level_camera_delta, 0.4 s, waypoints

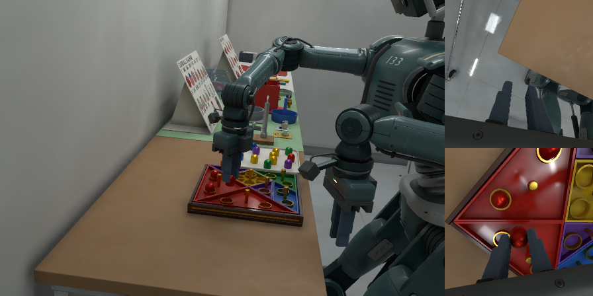R 55 437 1085, 1 100 1, 62 -1 79, 24. L 241 395 731, 0 100 0, -13 0 99, 20. Base. Camera 517, 2 32 95, 100 -8 0

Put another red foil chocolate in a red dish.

R495520462500500501498 L500500500 B500500500
